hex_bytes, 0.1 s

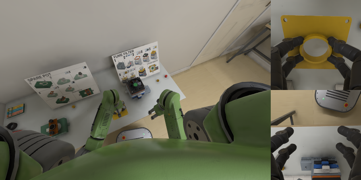R 154 677 168, 0 100 1, -91 0 -41, 79, tips 18 -48 147, 18 47 146, -18 48 147, -18 -48 147. L -131 752 210, 0 100 0, -92 0 -40, 40, tips 19 27 146, 18 -28 146, -18 -29 146, -18 29 146. Base. Camera 856, 0 89 45, 100 0 0

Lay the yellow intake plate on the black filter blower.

8008008008008008005E7800800800800800800800800800800800800783742737800800800CD7800800800800800800800800800800800800800800800
